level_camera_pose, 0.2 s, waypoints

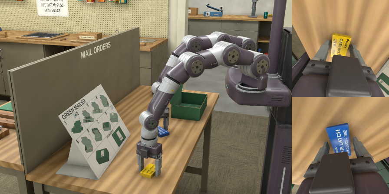R 63 735 1555, 0 100 0, 85 0 53, 78. L 10 738 1174, 1 100 0, -87 1 49, 69. Base. Camera 752, 0 34 94, 100 1 0
R516684639500600500585500553078 L503684544501600500413501549069 B500500500

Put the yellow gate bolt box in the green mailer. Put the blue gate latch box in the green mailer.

R516684639500600500585500553075 L503684544501600500413501549066
